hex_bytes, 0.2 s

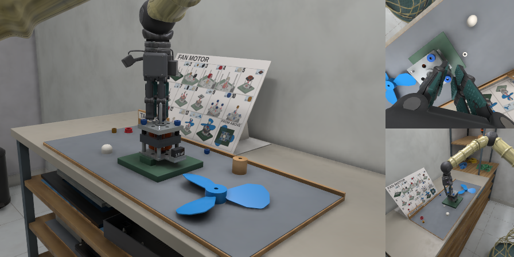R -84 186 863, 0 100 -1, 11 1 99, 18. Camera 326, 1 26 97, 100 -3 0

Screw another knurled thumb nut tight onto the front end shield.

8617CD8038008007FCD71
